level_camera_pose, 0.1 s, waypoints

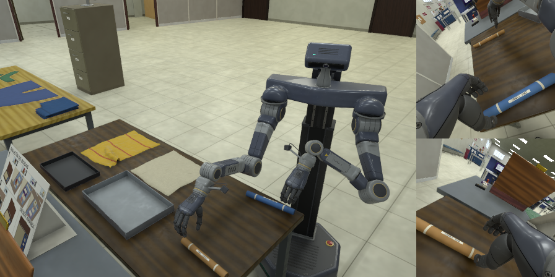R -77 894 913, -5 96 -29, -69 -24 -68, 58, tips 15 11 124, 21 83 126, 4 84 125, -12 84 122, -28 86 109. L 336 898 1125, -13 99 10, 60 -1 80, 58, tips 15 -11 124, 21 -83 126, 4 -84 125, -12 -84 122, -28 -86 109. Base. Camera 990, -1 48 88, 100 1 0
R481724478495596471431476432058t500500500i500500500m500500500r500500500l500500500 L584724531487599510560499580058t500500500i500500500m500500500r500500500l500500500 B500500500

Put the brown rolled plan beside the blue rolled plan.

R480730478494595471431475432058 L583731532487599510560500580058
